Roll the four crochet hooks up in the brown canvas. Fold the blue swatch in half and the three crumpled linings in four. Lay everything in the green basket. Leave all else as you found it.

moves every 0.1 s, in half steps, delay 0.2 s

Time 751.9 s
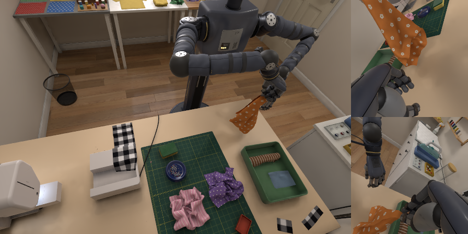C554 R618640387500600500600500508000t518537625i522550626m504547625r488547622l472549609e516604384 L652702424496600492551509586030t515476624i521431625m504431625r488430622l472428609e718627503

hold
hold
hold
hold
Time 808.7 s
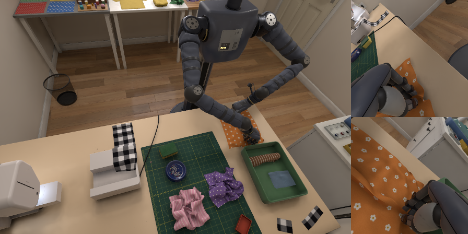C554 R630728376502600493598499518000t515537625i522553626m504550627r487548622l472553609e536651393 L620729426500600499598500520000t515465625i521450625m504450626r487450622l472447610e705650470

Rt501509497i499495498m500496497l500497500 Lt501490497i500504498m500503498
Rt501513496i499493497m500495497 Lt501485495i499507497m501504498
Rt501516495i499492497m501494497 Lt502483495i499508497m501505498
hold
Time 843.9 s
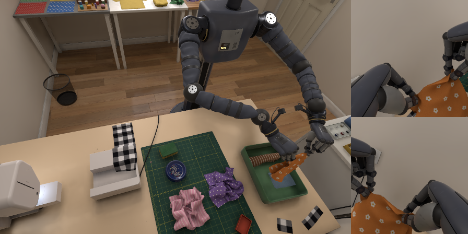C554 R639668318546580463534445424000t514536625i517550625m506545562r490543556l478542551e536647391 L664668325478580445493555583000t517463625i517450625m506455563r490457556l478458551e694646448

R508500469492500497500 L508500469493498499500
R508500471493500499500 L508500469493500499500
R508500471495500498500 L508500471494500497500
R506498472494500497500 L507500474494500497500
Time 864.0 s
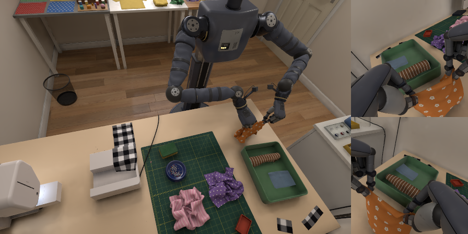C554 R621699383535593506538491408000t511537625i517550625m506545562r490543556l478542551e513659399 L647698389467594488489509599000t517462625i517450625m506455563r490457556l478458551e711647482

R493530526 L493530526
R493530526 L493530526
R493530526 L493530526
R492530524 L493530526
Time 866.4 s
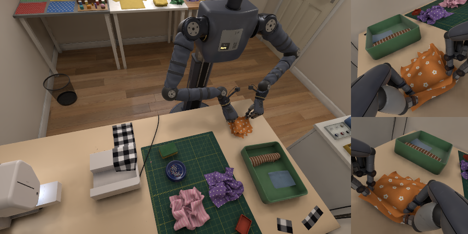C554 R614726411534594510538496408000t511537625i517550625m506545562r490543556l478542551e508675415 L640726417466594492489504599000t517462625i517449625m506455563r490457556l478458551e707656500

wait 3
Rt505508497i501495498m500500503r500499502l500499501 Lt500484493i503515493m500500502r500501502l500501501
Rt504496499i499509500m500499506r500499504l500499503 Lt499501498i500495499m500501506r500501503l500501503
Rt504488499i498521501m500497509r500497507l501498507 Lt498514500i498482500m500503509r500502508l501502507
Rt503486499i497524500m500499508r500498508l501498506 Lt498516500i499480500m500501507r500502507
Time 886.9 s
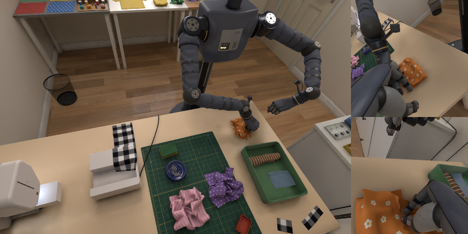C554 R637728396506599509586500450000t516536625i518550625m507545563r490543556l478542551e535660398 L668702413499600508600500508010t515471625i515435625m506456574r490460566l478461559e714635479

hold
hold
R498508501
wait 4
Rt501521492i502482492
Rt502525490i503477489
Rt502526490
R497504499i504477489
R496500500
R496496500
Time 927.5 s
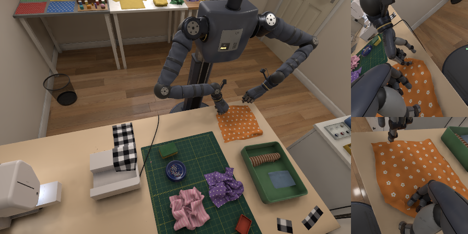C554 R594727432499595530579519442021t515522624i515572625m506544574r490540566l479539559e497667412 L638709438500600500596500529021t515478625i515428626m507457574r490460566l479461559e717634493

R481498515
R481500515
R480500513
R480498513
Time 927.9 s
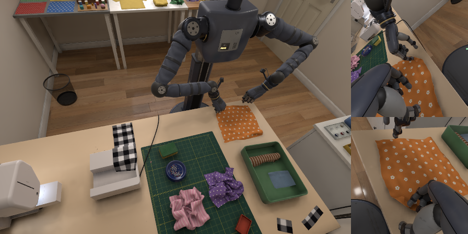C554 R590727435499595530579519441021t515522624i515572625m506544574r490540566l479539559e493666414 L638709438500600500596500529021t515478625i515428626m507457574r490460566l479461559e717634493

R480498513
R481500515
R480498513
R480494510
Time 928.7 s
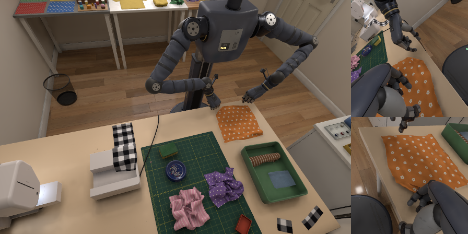C554 R582724440499595530579519441021t515522624i515572625m506544574r490540566l479539559e486663416 L638709438500600500596500529021t515478625i515428626m507457574r490460566l479461559e717634493

R496480502
R497482499
R499486498
R500492500
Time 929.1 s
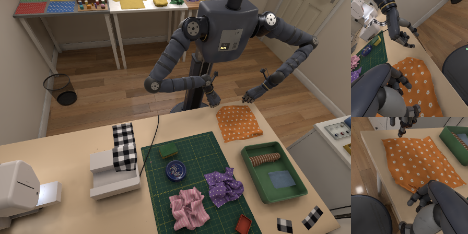C554 R582720440499595530579519441021t515522624i515572625m506544574r490540566l479539559e485662416 L638709438500600500596500529021t515478625i515428626m507457574r490460566l479461559e717634493

R500496500
hold
hold
hold
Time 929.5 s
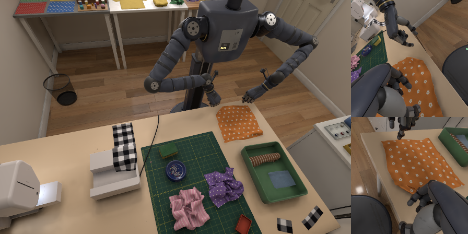C554 R582719440499595530579519442021t515522624i515572625m506544574r490540566l479539559e485662416 L638709438500600500596500529021t515478625i515428626m507457574r490460566l479461559e717634493

R504498498
R507496496
R511494492503500501500
R516492487
R521490484503500501500
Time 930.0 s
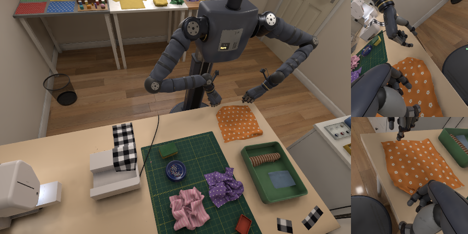C554 R583718439499595531579520442021t515522624i515572625m506544574r490540566l479539559e486662415 L638709438501600500596500529021t515478625i515428626m507457574r490460566l479461559e717634493

R525490483504500500500
R528492481505500502500
R528496481
R527498479503500501500
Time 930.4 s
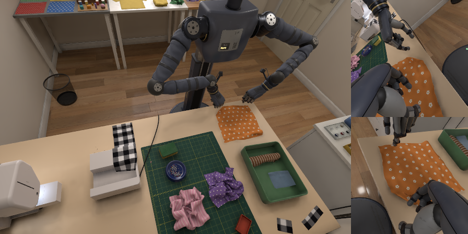C554 R588716435498594534579522442021t515522624i515572625m506544574r490540566l479539559e491662411 L638709438501600500596500529021t515478625i515428626m507457574r490460566l479461559e717634493

R526498480504500500500
R527500482 L500500500
R527502482503500501500e527498483
R526508480e526498484
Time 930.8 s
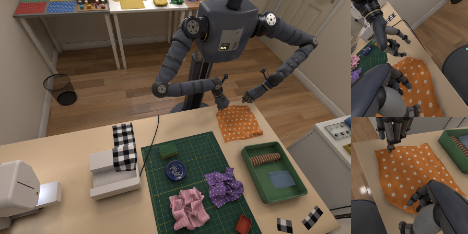C554 R594716431498593536579524443021t515522624i515572625m506544574r490540566l479539559e496662408 L638709438501600500596500529021t515478625i515428626m507457574r490460566l479461559e717634493

R526512480
R523516484
R519520488
R511526492
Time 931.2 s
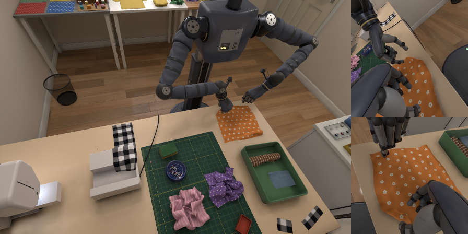C554 R599718427497593537579525443021t515522624i515572625m506544574r490540566l479539559e502662405 L638710438500600500596500529021t515478625i515428626m507457574r490460566l479461559e717634493

R504530498
R498528501
R496524502
R495518503
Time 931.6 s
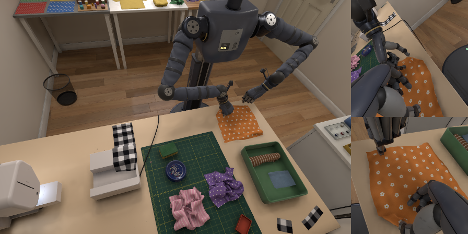C554 R601724426497593537579525443021t515522624i515572625m506544574r490540566l479539559e503665406 L638709438500600500596500529021t515478625i515428626m507457574r490460566l479461559e717634493

R495512503
R491506505
R489502508
R488500511
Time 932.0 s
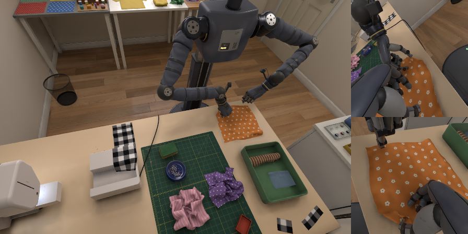C554 R599727427497593537579525443021t515522624i515572625m506544574r490540566l479539559e502665408 L638710438500600500596500529021t515478625i515428626m507457574r490460566l479461559e717634493

R485500510
R485500510
R486500512
R488500511
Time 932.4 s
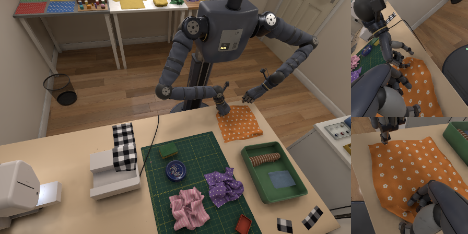C554 R596727429498593537579524443021t515522624i515572625m506544574r490540566l479539559e499665409 L638710438500600500596500529021t515478625i515428626m507457574r490460566l479461559e717634493

R487500509
R485500510
R486500512
R486500512
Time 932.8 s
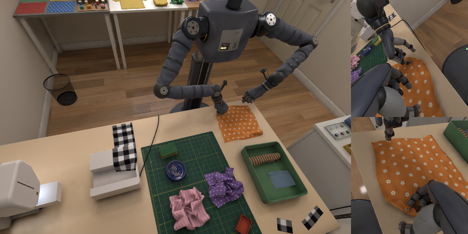C554 R593727431498593536579524443021t515522624i515572625m506544574r490540566l479539559e496665411 L638710438500600500596500529021t515478625i515428626m507457574r490460566l479461559e717634493

R486500512
R487500509
R487500509e489494501
R486500512e489494501
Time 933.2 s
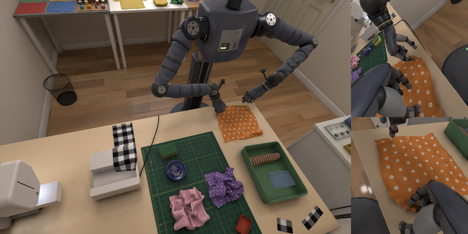C554 R590727434498593536579524443021t515522624i515572625m506544574r490540566l479539559e494665412 L638709438500600500596500529021t515478625i515428626m507457574r490460566l479461559e717634493

R486500512
R485500510
R485502510
R488502511
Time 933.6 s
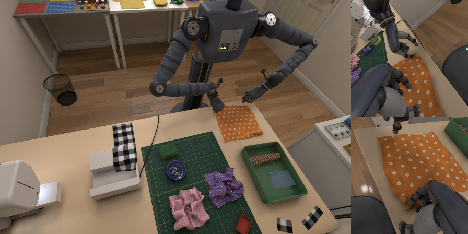C554 R587727436498593537578524443021t515522624i515572625m506544574r490540566l479539559e491664413 L638710438500600500596500529021t515478625i515428626m507457574r490460566l479461559e717634493

R488500511
R485500510
R485500510
R486500512
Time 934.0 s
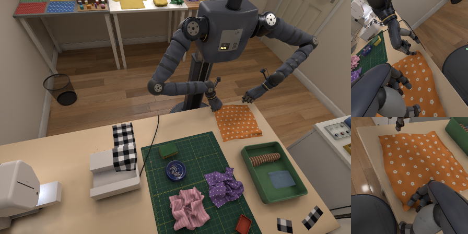C554 R585727438498593537578524443021t515522624i515572625m506544574r490540566l479539559e488664415 L638710438500600500596500529021t515478625i515428626m507457574r490460566l479461559e717634493

R486500512
R486500512
R487500509
hold
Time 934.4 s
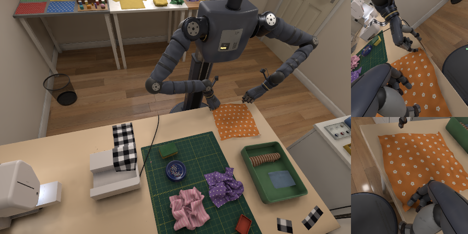C554 R582727441498593537578524443021t515522624i515572625m506544574r490540566l479539559e486664417 L638709438500600500596500529021t515478625i515428626m507457574r490460566l479461559e717634493

hold
R499496503
R498490501
R498480501
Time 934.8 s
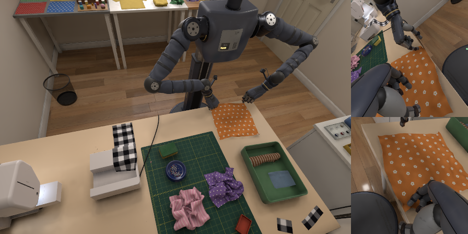C554 R581727442498593537579524443021t515522624i515572625m506544574r490540566l479539559e485663417 L638710438500600500596500529021t515478625i515428626m507457574r490460566l479461559e717634493

R496474502
R496472502
R496472500
R498478501
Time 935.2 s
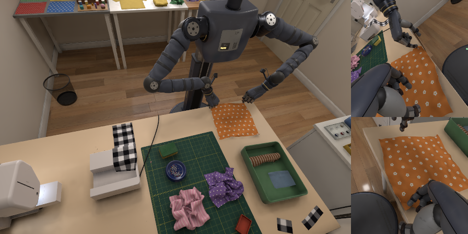C554 R580722442498593537578524443021t515522624i515572625m506544574r490540566l479539559e484662417 L638709438500600500596500529021t515478625i515428626m507457574r490460566l479461559e717634493

R498486501
R498492501
hold
hold
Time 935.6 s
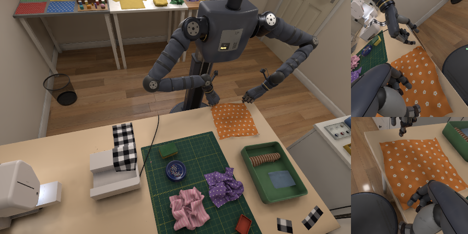C554 R579718442498593537579524443021t515522624i515572625m506544574r490540566l479539559e483661416 L638710438500600500596500529021t515478625i515428626m507457574r490460566l479461559e717634493

hold
R502498495 L498500501
R504494491497498499500 L496500502
R505488484496494497500 L493500504500502500500
R507484478496492497500 L491502505
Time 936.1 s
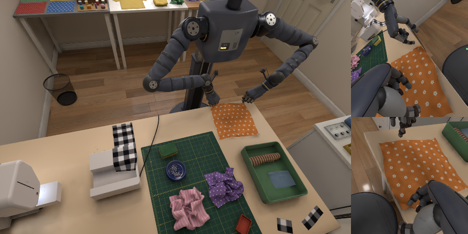C554 R580718441498593536579524443021t515522624i515572625m506544574r490540566l479539559e483660416 L638710438501600500596500529021t515478625i515428626m507457574r490460566l479461559e717634493

R510482472495490496500e506476477 L488502504500502500500
R513482468495488496500 L487502505500504500500
R514480466495486496500 L485504506
R516480465495488496500 L486504507500502500500
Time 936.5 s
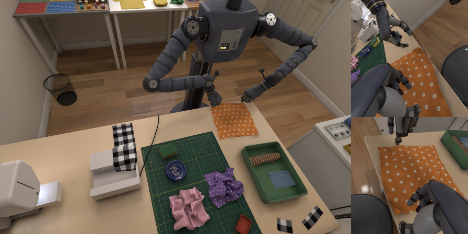C554 R582714435498594533584520449021t515522624i515572625m506544574r490540566l479539559e484656411 L636710439501600500596499527021t515478625i515428626m507457574r490460566l479461559e716635491

R518482466495488494500 L488504506500502500500
R518484466495486494500 L488504506500504500500
R518484466493486495500 L487506505500504500500
R518486466493486495500 L487506505500504500500
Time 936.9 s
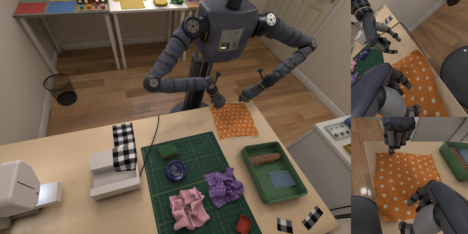C554 R585710428498596529589515457021t515522624i515572625m506544574r490540566l479539559e486652407 L633711441501600500597499525021t515478625i515428626m507457574r490460566l479461559e716637490

R518488466495486496500 L487506505
R519490467495486496500 L487506505500502500500
R521492467493486495500 L487506505500504500500
R521494467493486495500 L487506505500504500500
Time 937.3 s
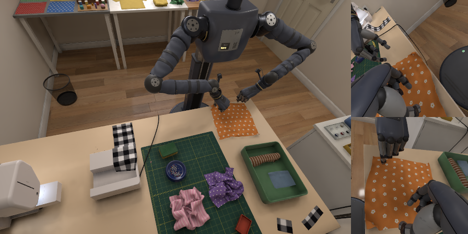C554 R589708420499597524593510466021t515522624i515572625m506544574r490540566l479539559e488648403 L630712442501600500597499523021t515478625i515428626m507457574r490460566l479461559e715639488

R521498467495486494500 L487508505500504500500
R521500467494486497500 L487508505
R524502467492488497500 L488508504500504500500
R526502468492488497500 L488508504
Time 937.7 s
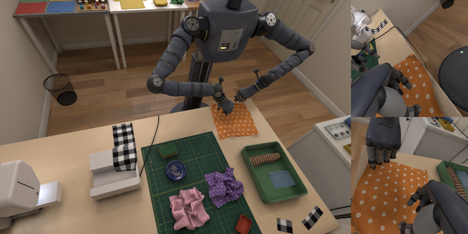C554 R594707412500598519597505476021t515522624i515572625m506544574r490540566l479539559e492646400 L627714443501600500598499520021t515478625i515428626m507457574r490460566l479461559e714641486

R526504468495486498500e527486479 L488508502500504500500
R526504468495486498500 L487508500
R529506469495488498500 L488508499500504500500
R528508472493488499500 L489508501500504500500
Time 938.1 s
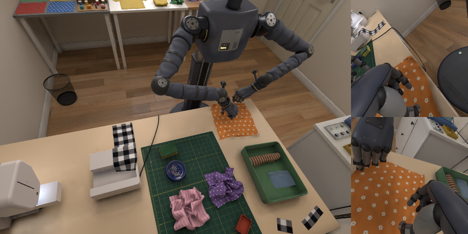C554 R600708405499599514599503485021t515522624i515572625m506544574r490540566l479539559e498644396 L624716443501600500599499517021t515478625i515428626m507457574r490460566l479461559e713643484

R531508473493488499500 L487510500500504500500
R531510473495488498500 L488510499500504500500
R529510474495488498500 L490510498
R529512474492488497500 L488510499
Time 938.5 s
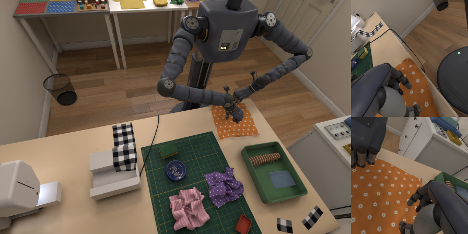C554 R606710399499599510600502494021t515522624i515572625m506544574r490540566l479539559e505644393 L622718443501600500599499514021t515478625i515428626m507457574r490460566l479461559e711646482

R531514477492486497500 L488512499
R531514477493486499500 L490512498
R530514480493486499500 L492512497
R530518484492486497500 L492512497
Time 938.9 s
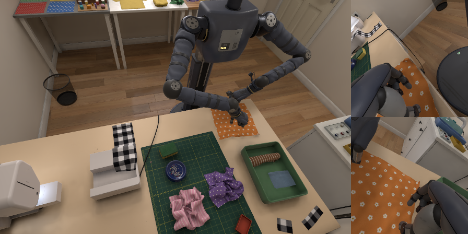C554 R613713393499600505600501504021t515522624i515572625m506544574r490540566l479539559e512644391 L620720443501600500599499514021t515478625i515428626m507457574r490460566l479461559e710648480

R528522488495490498500 L492512497
R525524492497492499500 L492512497
R521530493497496499500 L492512497
R520534494e527512504 L493512499
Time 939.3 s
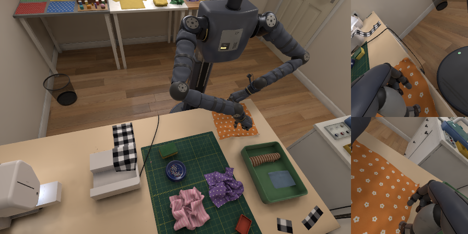C554 R619717390499600501599500513021t515522624i515572625m506544574r490540566l479539559e520646390 L618723442501600500599499514021t515478625i515428626m507457574r490460566l479461559e708650479

R516532496 L493512499
R512526498 L495510498
R509522500 L497506499
R507514501 L497504499
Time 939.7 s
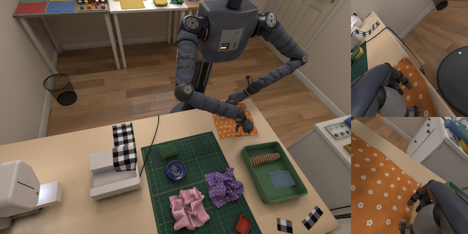C554 R622723389500600500599500513021t515522624i515572625m506544574r490540566l479539559e524648391 L617725442501600500599499514021t515478625i515428626m507457574r490460566l479461559e707652478

R503506501
hold
hold
R500506500 L501506502
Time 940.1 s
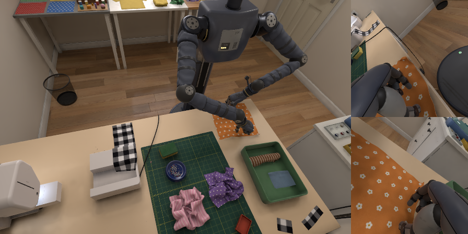C554 R623726389500600500599500513021t515522624i515572625m506544574r490540566l479539559e526650392 L616726442501600500599499514021t515478625i515428626m507457574r490460566l479461559e706653478

R503516501 L503518501
R504514503 L503522501
L503514501
L503506501500502500500
R499502498 L503504501
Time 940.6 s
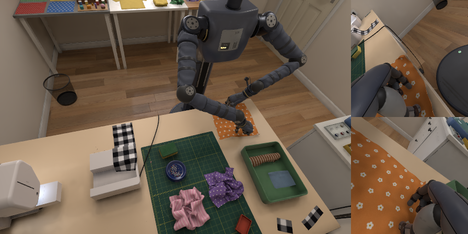C554 R624728390500600500599500513021t515522624i515572625m506544574r490540566l479539559e527651393 L616729442500600500599500514021t515479625i515429625m507457574r490460566l479461559e706653478

R499504498
R500504500 Lt499500500
R500504500
hold
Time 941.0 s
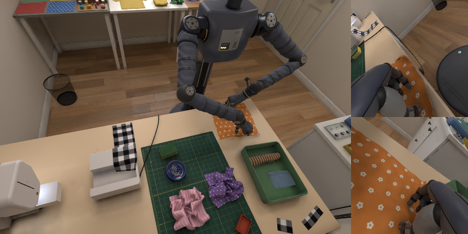C554 R623729389500600500599500513021t515522624i515572625m506544574r490540566l479539559e527652393 L617729442500600500599500513021t516478625i515428625m507457574r490460566l479461559e706653478

hold
R500504500 L502506499
R500506500
Li500499500
Ri500501500 L502504499
Lt499500499
R500508500
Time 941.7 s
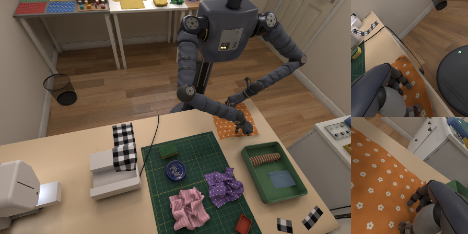C554 R624729389500600500599500513021t515521624i515572625m506544574r490540566l479539559e527652393 L617729442500600500599500513021t515478624i515428625m507457574r490460566l479461559e706653478

Ri499500501
hold
Rt500506499i500496499m500500499r500500499 Lt500500501
Rt501511498i501492498m500500497r500500497l501500498 Lt501498500i501503499
Rt501508499i501494499l501500497 Lt501493500i501507499m500500498r500500498l500499498
Rt500504500i500498500m500500497r500500497 Lt501491498i501510498m500500497r500500497l500500497
Rt500505499i500496499m500500497r500500497l500500497 Lt501490498i501509498m500500497l501500497
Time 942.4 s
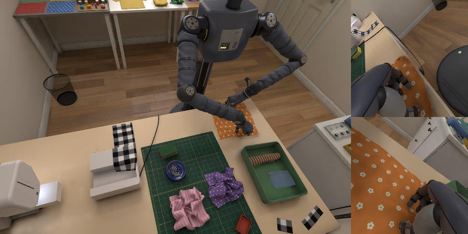C554 R624729389500600500599500513013t515527623i516566624m506544572r490540564l479539558e527652393 L617729442500600500599500513020t515478624i515429625m507457574r490460566l479461559e706653478

Rt501508499i501494499m500500497r500500497 L500504500t501491498i501508498m500500497r500500497l501500497
Ri501493499m500500497r500500497l501501498 Li500505499m500500497r500500497
R498504501t501506499m500500497r500500497l501501498 L500502500m500500497l500500498
Rt500505499i500496499m500500497l500501498 L500504500t500497500i500503500m500500497r500500497l500500498
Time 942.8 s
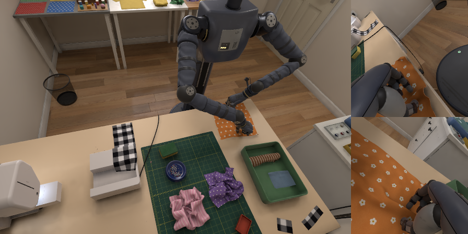C554 R624729389500600500599500513007t515531623i516562624m506544569r490540561l479539555e527652393 L617729442500600500599500513005t516468622i517439623m507457571r490460563l479461556e706653478

R500504500t500505499i500496499m500500497r500501498 Lt500497500m500500497l500500498
R500504500r500501498l500501498 Lt500497500i500503500m500500497r500499497l500499498
R500504500m500501498 Lt500497500i500503500m500500497l500499498
Rt500503500i500498500r500501499l500501499 Lt500497500i500503500m500499498
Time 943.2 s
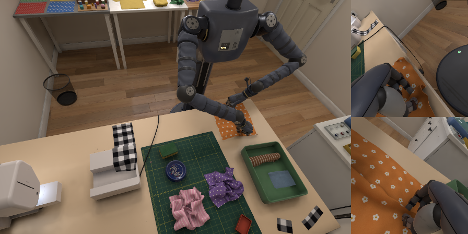C554 R624729389500600500599500513000t516538622i517556623m506544564r490540558l479540553e527652393 L617729442500600500599500513000t516464622i517443623m507457566r490460559l479461553e706653478

R500506500i500498500r499501499l500501499 Lt500497500i500503500m500499498r499499499l500499499
Rt500503500i500497500 L502506499t500497500i500503500r499499499
Rt500504499i500496499r499501499 Lt500496499i500504499m500499499l500499499
Rt501505499m500501500r500502499 L502504499r500499499
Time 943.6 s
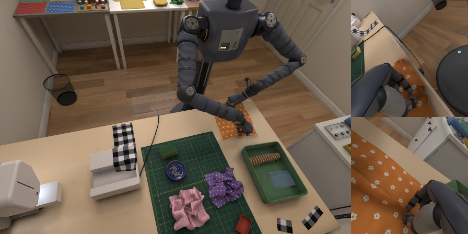C554 R624729389500600500599500513000t515539622i517555623m506544563r490542557l478541551e527652393 L617729442500600500599500513000t516462622i517446623m507456563r490459557l478459552e706653478

Ri501496499 Lt500495499i501504499
Lr500499499
hold
R500506500i501495499 Lt500494499i500505499
Lr500499500
Rt500506498 Lt500494498
R497506499i500495498 Lt500493498i501507498
hold
Rt501507498 L502504499
Lt500492498
hold
Li501507497
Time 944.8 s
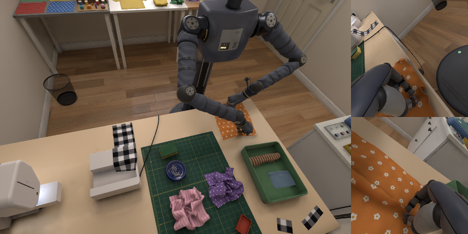C554 R624729390500600500599500513000t515540622i516554623m506545563r490543556l478541551e527652393 L617729442500600500599500513000t516461624i518447624m507455563r490457556l478459551e706653478

Lt500491497
Li501508497
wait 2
Rt501509497i501492497 Lt501489496i502510496
Rt502515494i502486494 Lt502483493i503516493
Rt502516494 Lt501482493i503517493
Li503517492
R499502498i503485494 L502500499
R499498498 L503496501t501481492i502518492
R500492500 L503490501i501518492
R500486500t502516493 L500484500
R502482499 L500482500
R502482499i501485493 L502482499
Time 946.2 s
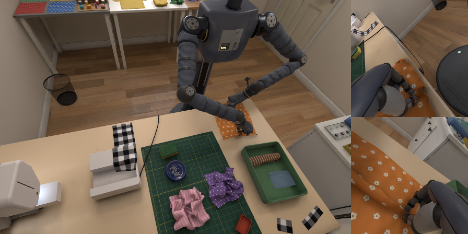C554 R624728389500600500599500513000t516540623i518554624m506545563r490543556l478541551e526651393 L617727442500600500599500513000t515461624i517447625m507455563r490457556l478459551e707653478

R503480501 L504482498
R504478500 L504480498
R505476497 L504478498
R505476497 L504476500
